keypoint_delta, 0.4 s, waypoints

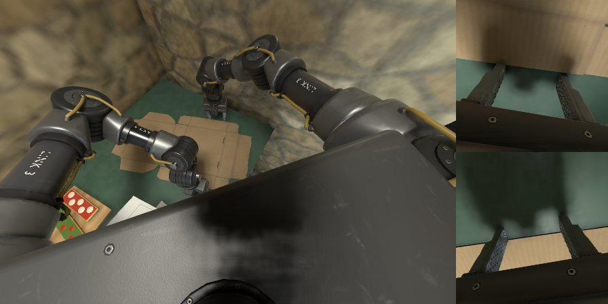R -59 663 524, 2 100 2, 99 -2 -11, 70. L -131 663 138, 1 100 -3, 97 -2 -26, 70. Base. Head -19 65. Camera 676, 0 90 43, 100 0 0

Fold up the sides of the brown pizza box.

R516498493463487501471512502 L517497501474512509466486512 B500500500
